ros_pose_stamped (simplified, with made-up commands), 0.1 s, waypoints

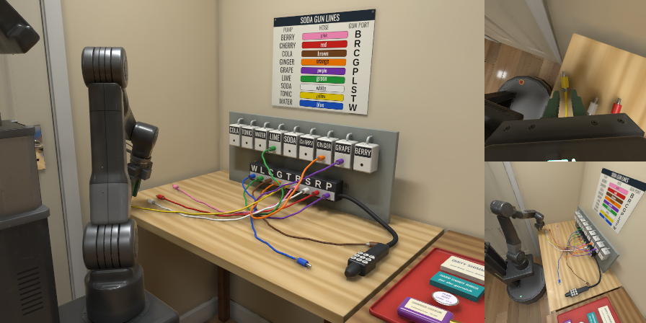R 315 338 52, -14 28 -95, 90 43 0, 22. Base. Camera -368 -861 501, 70 68 -24, 70 -72 1
pose: {position: {x: 0.3148, y: 0.3379, z: 0.0522}, orientation: {x: -0.527, y: -0.835, z: -0.082, w: 0.134}}
gripper: {position: 0.0215}
base: {forward: 0.0000, left: 0.0000, turn_left: 0.000}

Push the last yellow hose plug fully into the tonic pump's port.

pose: {position: {x: 0.3152, y: 0.3371, z: 0.0290}, orientation: {x: -0.529, y: -0.834, z: -0.082, w: 0.137}}
gripper: {position: 0.0185}
base: {forward: 0.0001, left: 0.0000, turn_left: 0.000}
